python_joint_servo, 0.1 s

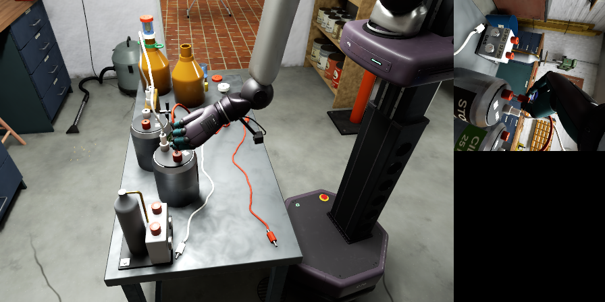R joints -3 65 11 97 19 -49 -85, 678 50 229, 58 -60 -55, 72 70 0, 5, tips 18 32 124, 16 58 126, 7 45 63, -10 44 56, -22 42 51. Torso joints 897. Base. Camera 754 671 726, -24 -72 -65, -95 32 0
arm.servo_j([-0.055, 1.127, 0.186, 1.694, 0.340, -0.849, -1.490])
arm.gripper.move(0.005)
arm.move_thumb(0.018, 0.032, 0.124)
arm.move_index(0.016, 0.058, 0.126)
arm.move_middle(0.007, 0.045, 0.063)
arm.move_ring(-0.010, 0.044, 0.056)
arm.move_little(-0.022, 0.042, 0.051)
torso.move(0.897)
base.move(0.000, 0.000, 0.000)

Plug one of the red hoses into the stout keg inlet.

arm.servo_j([-0.054, 1.122, 0.185, 1.697, 0.341, -0.846, -1.490])
arm.gripper.move(0.000)
arm.move_thumb(0.019, 0.049, 0.119)
arm.move_index(0.019, 0.041, 0.120)
arm.move_middle(0.007, 0.045, 0.062)
arm.move_ring(-0.011, 0.044, 0.055)
arm.move_little(-0.021, 0.042, 0.051)
